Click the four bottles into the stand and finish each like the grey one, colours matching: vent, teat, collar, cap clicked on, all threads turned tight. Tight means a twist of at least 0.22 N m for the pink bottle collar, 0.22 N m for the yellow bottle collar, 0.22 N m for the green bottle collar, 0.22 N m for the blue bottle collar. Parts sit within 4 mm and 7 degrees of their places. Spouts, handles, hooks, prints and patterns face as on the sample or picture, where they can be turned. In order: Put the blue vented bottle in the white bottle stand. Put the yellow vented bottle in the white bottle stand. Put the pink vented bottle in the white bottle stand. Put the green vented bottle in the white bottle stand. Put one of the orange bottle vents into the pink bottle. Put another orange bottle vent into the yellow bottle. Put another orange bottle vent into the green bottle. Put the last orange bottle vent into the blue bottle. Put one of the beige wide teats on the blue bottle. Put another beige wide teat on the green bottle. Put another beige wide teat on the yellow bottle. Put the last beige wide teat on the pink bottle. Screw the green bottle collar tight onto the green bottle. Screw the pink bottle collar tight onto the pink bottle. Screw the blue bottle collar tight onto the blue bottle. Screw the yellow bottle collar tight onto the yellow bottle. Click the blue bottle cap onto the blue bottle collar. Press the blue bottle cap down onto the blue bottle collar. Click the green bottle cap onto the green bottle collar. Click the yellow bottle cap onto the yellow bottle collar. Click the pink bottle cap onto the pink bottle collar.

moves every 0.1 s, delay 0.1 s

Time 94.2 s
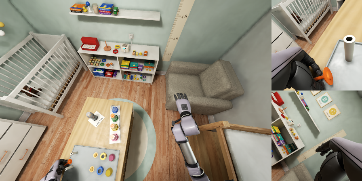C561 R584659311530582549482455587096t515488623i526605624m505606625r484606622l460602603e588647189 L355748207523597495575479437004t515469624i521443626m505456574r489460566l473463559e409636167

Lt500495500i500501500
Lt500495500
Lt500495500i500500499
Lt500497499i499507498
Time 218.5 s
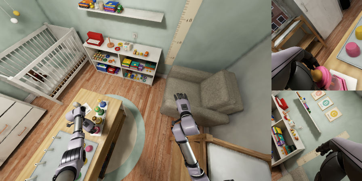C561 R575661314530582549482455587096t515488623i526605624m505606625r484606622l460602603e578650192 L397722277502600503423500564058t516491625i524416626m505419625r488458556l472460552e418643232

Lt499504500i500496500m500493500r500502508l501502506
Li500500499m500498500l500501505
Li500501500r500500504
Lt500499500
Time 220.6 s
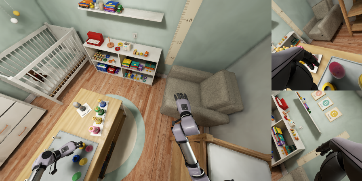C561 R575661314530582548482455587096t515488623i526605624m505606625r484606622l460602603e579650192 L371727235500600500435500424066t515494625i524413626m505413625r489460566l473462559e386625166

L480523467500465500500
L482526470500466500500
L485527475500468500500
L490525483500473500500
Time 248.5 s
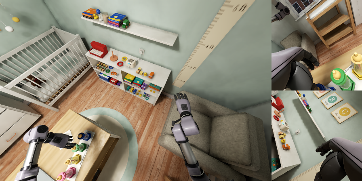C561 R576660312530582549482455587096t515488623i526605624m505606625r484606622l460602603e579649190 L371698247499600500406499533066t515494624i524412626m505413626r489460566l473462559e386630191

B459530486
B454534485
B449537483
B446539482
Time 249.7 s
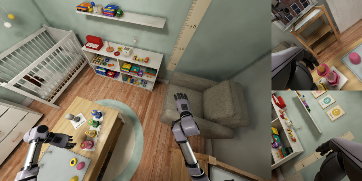C561 R579659307530582548483455588096t515488623i526605624m505606625r484606622l460602603e582648185 L373698244499600500406499534066t515494624i524412626m505413626r489460566l473462559e388629188

B484512495
B492505498
hold
L501500501
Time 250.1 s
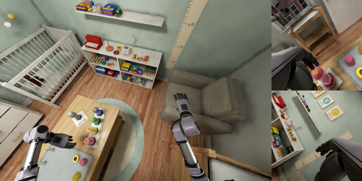C561 R576661310530582549481455587096t515488623i526605624m505606625r484606622l460602603e581650188 L371700244499600500405499532066t515494624i524412626m505413626r489460566l473462559e387631188

hold
hold
hold
L499507494500495500500
L497514488500489500500
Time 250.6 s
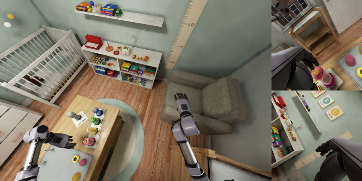C561 R577660312530582549482455587096t515488623i526605624m505606625r484606622l460602603e580649190 L372698248499600500405499533066t515494624i524412626m505413626r489460566l473462559e387630191

L497516486500479500500
L497513489500470500500
L497512490500466500500
L497512490501465500500
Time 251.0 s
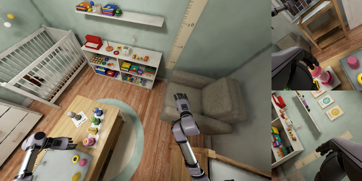C561 R577660313530582549482455587096t515488623i526605624m505606625r484606622l460602603e580649190 L370704243499600500400499505066t515494624i524412626m505413626r489460566l473462559e384626184

L498512490501465500500
L497512490501465500500
L498512491501465500500
L498512490500465500500
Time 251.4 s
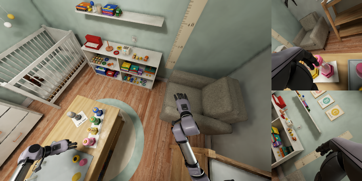C561 R577660313530582549482455587096t515488623i526605624m505606625r484606622l460602603e581649190 L369710239499600500411499455066t515494624i524412626m505413626r489460566l473462559e380617172

L498512490501465499500
L498513491501465500500
L497513490500464500500
L498513490500465500500
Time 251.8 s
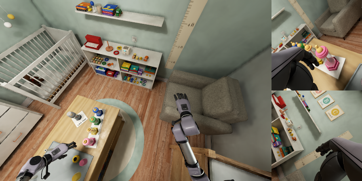C561 R577660312530582549482455587096t515488623i526605624m505606625r484606622l460602603e580649190 L368716234500600499450499413066t515494624i524412626m505413626r489460566l473462559e380611161

L498512491501467500500
L499512492501469501500
L499511492501471501500
L500510493501472501500
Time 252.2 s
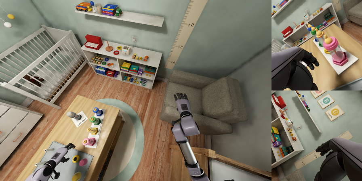C561 R577660313530582549482455587096t515488623i526605624m505606625r484606622l460602603e580649190 L367720230500600499491499400066t515494624i524412626m505413626r489460566l473462559e387615154

L499510493500472501500
L499511493500472501500
L499512493500471501500
L499513492500469501500
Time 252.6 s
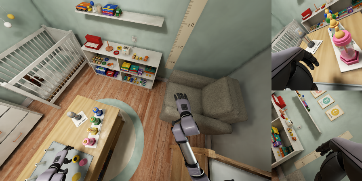C561 R577660313530582549482455587096t515488623i526605624m505606625r484606622l460602603e580649190 L366725227501600499536499407066t515494624i524412626m505413626r489460566l473462559e403626148

L499514492501466501500
L498513492501465500500
L498513492501464500500
L497513492500465501500
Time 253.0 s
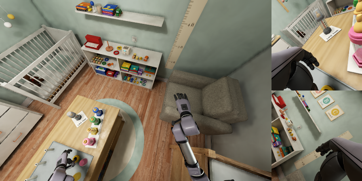C561 R577660312530582549482455587096t515488623i526605624m505606625r484606622l460602603e580649190 L366730223501600500576499435066t515494624i524412626m505413626r489460566l473462559e413634149

L497513491500466501500
L498513492500465500500
L498514492500465500500
L498514493500465500500
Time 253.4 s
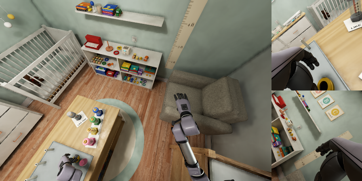C561 R577660312530582549482455587096t515488623i526605624m505606625r484606622l460602603e580649190 L365736219500600501598500480066t515494624i524412626m505413626r489460566l473462559e420641156

L498514493499465500500
L499512495499470500500
L500510496499476500500
L500506497500485500500
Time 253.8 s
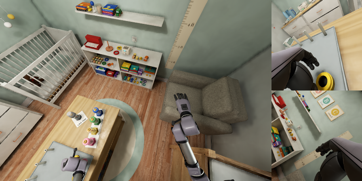C561 R577660313530582549482455587096t515488623i526605624m505606625r484606622l460602603e580649190 L364741217500600500597500523066t515494624i524412626m505413626r489460566l473462559e423646164

L500503499500493500500
hold
hold
L499507500m500501500
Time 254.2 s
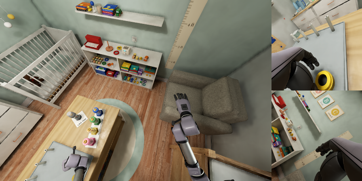C561 R577660313530582549482455587096t515488623i526605624m505606625r484606622l460602603e580649190 L364743216500600500593500536066t515494624i524412626m505413626r489460566l473462559e424648168

L498515500499501500500t500496500i500504500m500504500
L499516501t500495500m500505500
L500513500i500504500m500505500
L500508500t500496500i500505500m500505500
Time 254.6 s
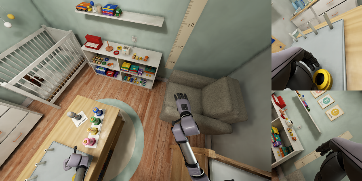C561 R577660313530582549482455587096t515488623i526605624m505606625r484606622l460602603e580649190 L364748216500600499593500535059t515490624i524416626m505417626r489460566l473462559e425650173

L500504500t500496500i500505500m500505500
Lt500496500i500505500m500505500
Lt500496500i500505500m500505500
Lt500501500i500505500m500501500
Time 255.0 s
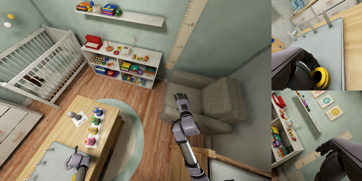C561 R577660312530582549482455587096t515488623i526605624m505606625r484606622l460602603e580649190 L364750216500600499594500535050t515487625i523422626m505423626r489460566l473462559e425650174

Lt500497500i500501500m500502499
Lt501489499i500503499m500504498r500500498l500500498
Lt501482498i500505499m500507498r500500497
Lt501481497i499508499m500508498l500500497
Lt501482497i499509499m500510498r500500497
